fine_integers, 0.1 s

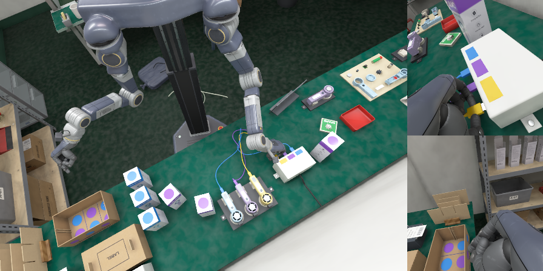R 418 -526 306, 71 -3 -71, -6 -100 -1, 0, tips 21 44 80, 17 46 124, 7 44 74, -10 40 66, -22 39 60. L 447 394 33, 23 2 -97, 32 -94 6, 3, tips 16 -33 106, 19 -59 107, 6 -45 62, -10 -43 56, -22 -42 50. Base. Camera 776 94 1111, -44 -4 -90, 16 98 -12
41768,-52583,30577,28895,-884,11997,0,2057,4354,8041,1743,4635,12403,658,4378,7391,-986,4044,6588,-2212,3897,5986,44716,39353,3261,30544,5205,3620,335,1577,-3347,10591,1877,-5871,10714,640,-4493,6211,-987,-4336,5566,-2178,-4205,5028,0,0,0

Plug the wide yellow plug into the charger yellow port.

41919,-52497,30563,28902,-882,11968,0,2053,4368,8030,1673,4827,12505,659,4376,7385,-1001,3979,6658,-2252,3917,5997,44658,39421,3222,30522,5180,3624,0,2132,-5273,9453,2207,-4057,9572,638,-4495,6202,-1001,-4312,5591,-2218,-4203,5002,19,14,-3
